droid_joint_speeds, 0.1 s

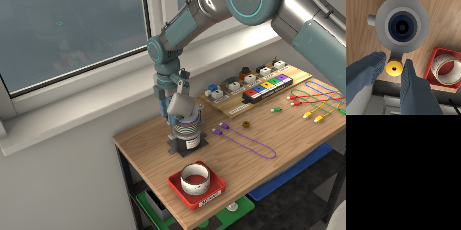R joints -3 57 73 1 51 -82, 700 38 148, -3 1 -100, -99 10 3, 30. Torso joints 258. Camera 25 460 783, 67 -42 -61, -58 -81 -8

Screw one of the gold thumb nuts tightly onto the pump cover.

[0.03, 0.02, -0.04, -0.05, 0.02, -2.04, 0.67, 0.000]
